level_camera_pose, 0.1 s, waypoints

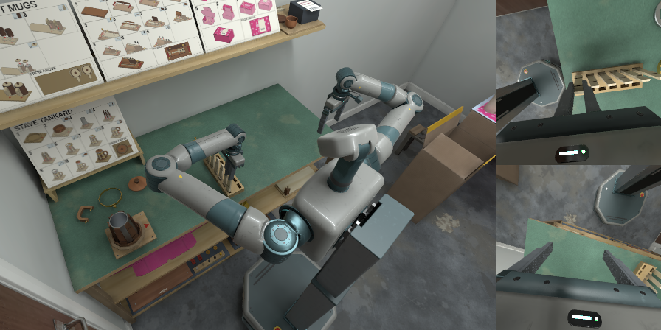R 444 931 1014, 0 100 0, -72 0 -69, 128. L -27 1067 787, -8 100 -5, -55 0 84, 21. Base. Camera 1226, 4 78 62, 100 -6 0
R611733504500600500428500431128 L493767447492600495445500584021 B500500500

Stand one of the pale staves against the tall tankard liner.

L481758432493600495409496540000 B500500501
